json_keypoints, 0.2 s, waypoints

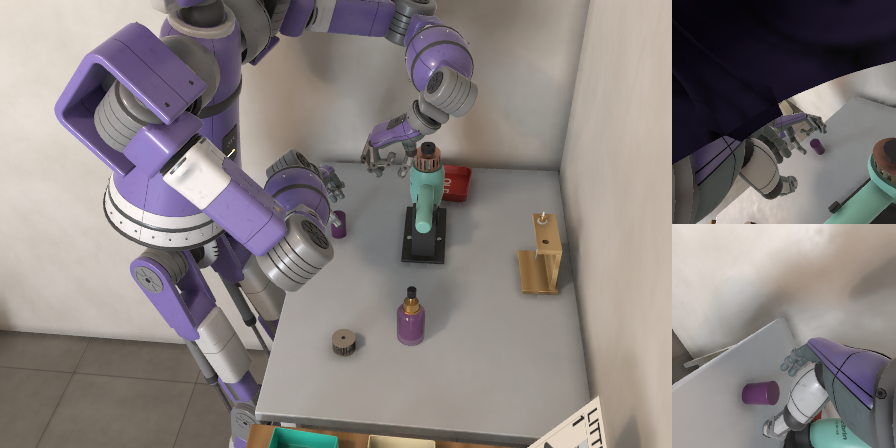R 148 206 71, 44 20 -87, -41 91 0, 74, tips 16 2 125, 24 91 125, 6 91 126, -10 40 66. L 285 169 231, -3 0 -100, 99 10 -3, 27, tips 15 -26 124, 24 -68 125, 6 -68 125, -10 -40 66. Base. Camera 676 -915 1075, -33 69 -65, 92 39 -5
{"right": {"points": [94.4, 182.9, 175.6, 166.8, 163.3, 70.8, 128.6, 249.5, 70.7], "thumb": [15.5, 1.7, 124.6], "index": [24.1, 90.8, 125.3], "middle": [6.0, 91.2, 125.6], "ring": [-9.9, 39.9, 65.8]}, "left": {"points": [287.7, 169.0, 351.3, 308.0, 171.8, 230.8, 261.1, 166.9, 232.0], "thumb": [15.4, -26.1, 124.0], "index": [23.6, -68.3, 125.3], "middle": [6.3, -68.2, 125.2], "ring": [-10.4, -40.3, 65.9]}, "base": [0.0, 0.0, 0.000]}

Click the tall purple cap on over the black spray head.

{"right": {"points": [93.5, 182.4, 155.6, 161.5, 172.7, 50.7, 132.0, 239.4, 50.7], "thumb": [14.5, 12.7, 124.6], "index": [24.1, 78.8, 125.3], "middle": [6.0, 79.2, 125.6], "ring": [-9.9, 40.2, 65.4]}, "left": {"points": [287.7, 169.0, 351.2, 307.9, 171.8, 230.7, 261.2, 167.0, 231.9], "thumb": [16.0, -26.4, 123.9], "middle": [6.6, -68.4, 125.3], "ring": [-10.3, -40.3, 66.0]}, "base": [-0.2, 0.0, 0.000]}
